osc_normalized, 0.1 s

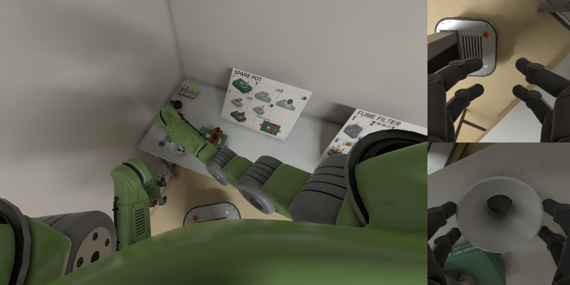R 495 111 71, 0 0 -100, 79 61 0, 97, tips 18 -55 147, 18 57 147, -18 57 147, -18 -57 147. L 238 189 184, 0 0 -100, 100 2 0, 37, tips 19 26 147, 18 -26 146, -18 -26 147, -18 26 147. Base. Camera 94 -9 853, 44 -8 -89, -17 -99 0

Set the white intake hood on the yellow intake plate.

[0.000, 0.000, 0.000, 0.000, 0.000, 0.000, -0.48, 0.000, -0.030, 0.006, 0.000, 0.012, 0.006, 0.000, -0.023, 0.006, 0.000, -0.014, 0.006, 0.000, 0.000, 0.000, 0.000, 0.000, 0.000, 0.42, 0.000, 0.000, 0.000, 0.000, 0.000, 0.000, 0.000, 0.000, 0.000, 0.000, 0.000, 0.000, 0.000, 0.000, 0.000]
